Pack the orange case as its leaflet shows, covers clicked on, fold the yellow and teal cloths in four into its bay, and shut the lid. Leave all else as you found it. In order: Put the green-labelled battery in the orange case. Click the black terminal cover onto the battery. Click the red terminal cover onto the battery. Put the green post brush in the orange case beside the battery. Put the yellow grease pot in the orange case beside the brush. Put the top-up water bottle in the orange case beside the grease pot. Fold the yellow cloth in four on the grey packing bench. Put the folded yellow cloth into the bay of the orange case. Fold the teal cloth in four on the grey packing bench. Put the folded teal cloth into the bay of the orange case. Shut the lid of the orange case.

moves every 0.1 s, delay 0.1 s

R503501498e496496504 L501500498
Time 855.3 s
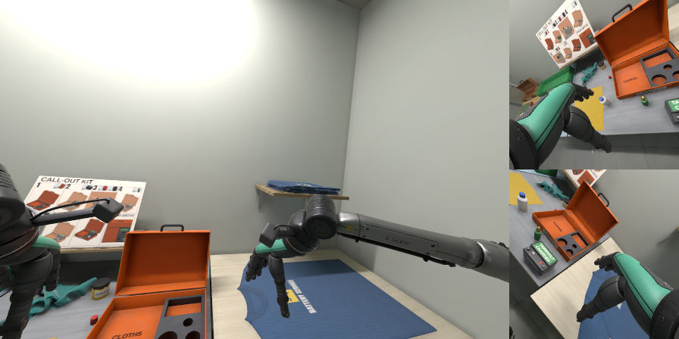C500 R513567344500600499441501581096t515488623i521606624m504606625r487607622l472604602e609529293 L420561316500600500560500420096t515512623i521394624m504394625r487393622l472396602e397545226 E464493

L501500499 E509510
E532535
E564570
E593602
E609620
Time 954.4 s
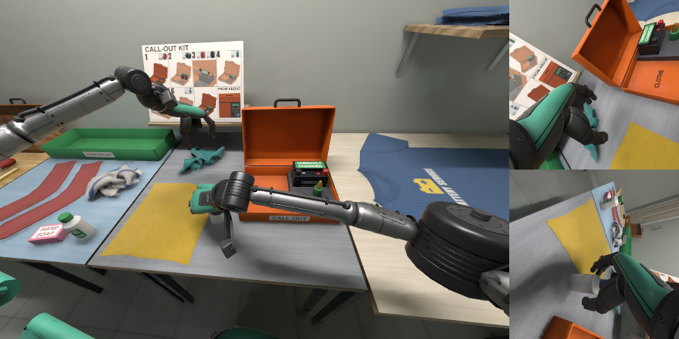C541 R465606326503586550400500505054t515512624i524581625m506581625r490540566l478539560e568562278 L454571369500600500434500425070t515496624i524411625m507411625r490460566l478461560e388538286 E516533

Rt500505500i500495500m500495500
Rt500504500i500495500m500495500
Rt500504500i500495500m500495500
Ri500495500m500495500
Rt500504500i500495500m500495500
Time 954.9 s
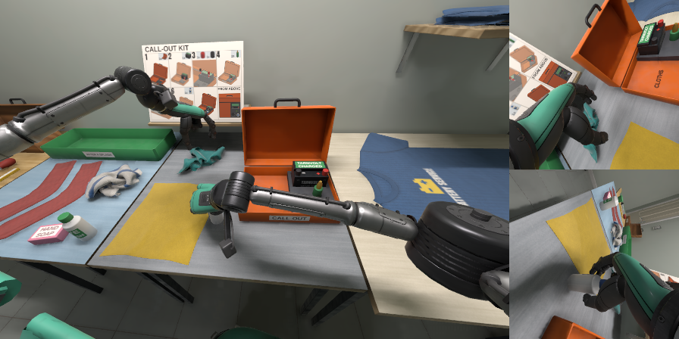C541 R465606326503586550400500505041t515518624i524575625m506574625r490540566l478539560e568562278 L454571369500600500434500425070t515496624i524411625m507411625r490460566l478461560e388538286 E516533

Rt500504500i500498500m500495500
Rt500499500i500501500m500495500
Rt500504499i500498499m500499499r500500499
Rt501510498i499495499m500497498r500500497l501500498
Rt501514497i499493499m500496498
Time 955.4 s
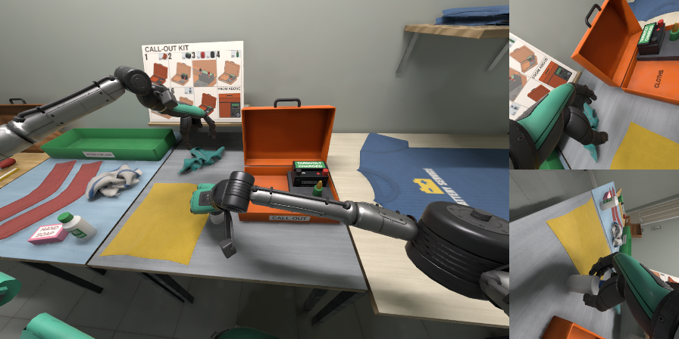C541 R465606327503586550400500505036t515519624i524571625m506569626r490540566l478539560e568562278 L454571369500600500434500425070t515496624i524411625m507411625r490460566l478461560e388538286 E516533

Rt501513498r500500497l501500497
Ri500493499m500494499r500500497l501500497
Rt501512498m500494498r500500497
Rr500500497l501500498
Rt501513497i499493498r500500497l500500498
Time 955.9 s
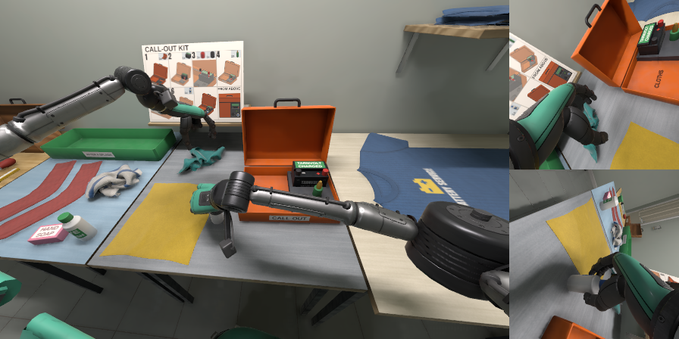C541 R465606327503586550400500505033t515522624i524570625m506569625r490540562l479539556e568562278 L454571369500600500434500425070t515496624i524411625m507411625r490460566l478461560e388538286 E516533

R501497499500501500500t501514497l500500498
R506481497500502500500r500501497l500500498
R513462495501504500500l500501498
R525455496501509501500
R536460498501513501500e528483497
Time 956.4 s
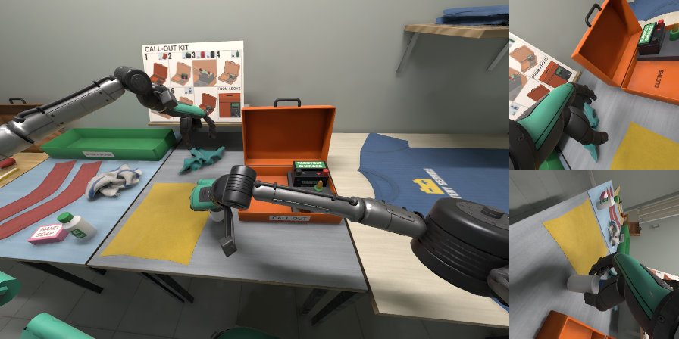C541 R468599325504586551400500508033t515522624i524570625m507569625r491541558l479539553e571559278 L454571369500600500434500425070t515496624i524411625m507411625r490460566l478461560e388538286 E516533

R545469501501515501500r499501499l500501499
R549477503501515500500
R552487503501515500500
R555493503502515500500r500502499l500501499
R557498503502516500500
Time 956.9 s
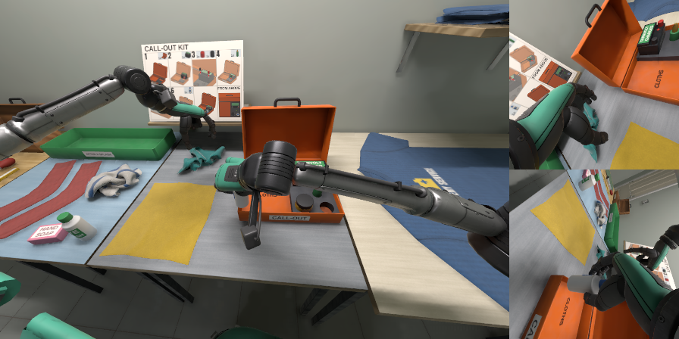C541 R489584326515585550405498531033t515522624i524570625m507569625r490541557l478541551e587554273 L454571369500600500434500425070t515496624i524411625m507411625r490460566l478461560e388538286 E516533

R557499503501516500500
R557500502501515500500e533497473
R556500503502515500500e531495472
R556500503502515500500
R556500503501515500500
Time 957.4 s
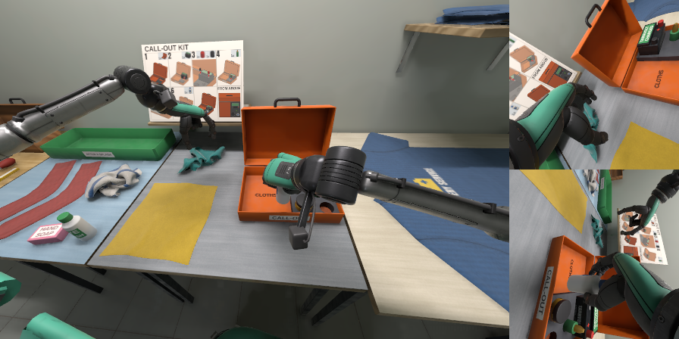C541 R519584327527584547416496555033t515522624i524570625m507569625r490543556l478542551e604554260 L454571369500600500434500425070t515496624i524411625m507411625r490460566l478461560e388538286 E516533

R557499503501514500500
R555500503501512500500
R544507502501509500500
R530516501500506500500
R515525500500504500500
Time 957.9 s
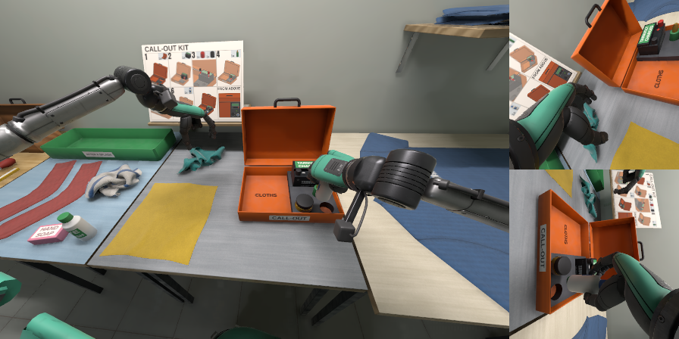C541 R546585329536583542431494572033t515522624i524570625m507569625r490543556l478542551e616553244 L454571369500600500434500425070t515496624i524411625m507411625r490460566l478461560e388538286 E516533

R505529500e501508494
R500521500
hold
hold
R499499499
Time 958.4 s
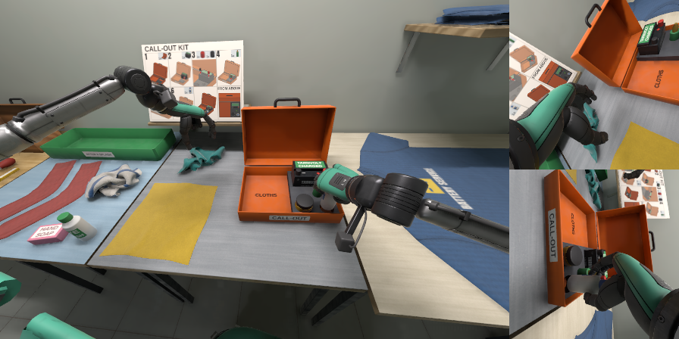C541 R550595329537583541433494574033t515522624i524570625m507569625r490543556l478542551e617555241 L454571369500600500434500425070t515496624i524411625m507411625r490460566l478461560e388538286 E516533

hold
R500502500
R501506500
R502509500
R501508499
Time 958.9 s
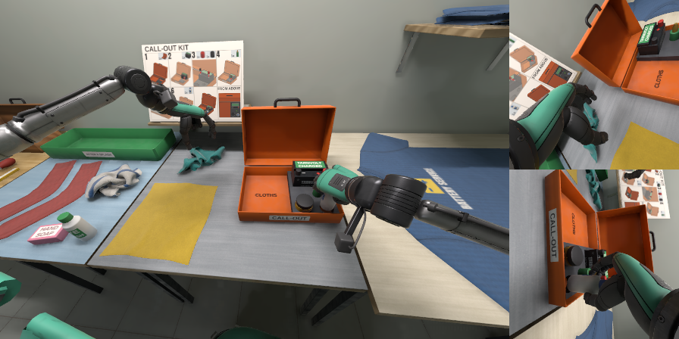C541 R550596329537583541433494574033t515522624i524570625m507569625r490543556l478542551e617556241 L454571369500600500434500425070t515496624i524411625m507411625r490460566l478461560e388538286 E516533

R501507500499500500500
R500505501497500500500
R500506502495500500500
R500507503495500500500
R500509503496500500500
